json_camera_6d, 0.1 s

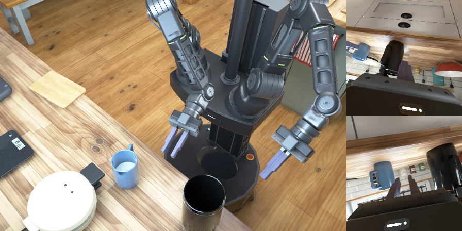R -14 125 1071, -49 82 -32, 86 38 -34, 26. L 271 174 915, -61 77 19, 61 61 -51, 0. Camera 1900, 0 -64 -77
{"right": {"position": [-0.014, 0.125, 1.071], "rotation": [0.159, 0.438, 0.885, 0.860, 0.379, -0.342], "gripper": 0.026}, "left": {"position": [0.271, 0.174, 0.915], "rotation": [0.511, 0.198, 0.837, 0.605, 0.608, -0.513], "gripper": 0.000}}

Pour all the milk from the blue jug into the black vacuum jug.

{"right": {"position": [-0.033, 0.119, 1.079], "rotation": [0.202, 0.467, 0.861, 0.764, 0.475, -0.437], "gripper": 0.026}, "left": {"position": [0.271, 0.174, 0.916], "rotation": [0.510, 0.198, 0.837, 0.605, 0.609, -0.513], "gripper": 0.000}}
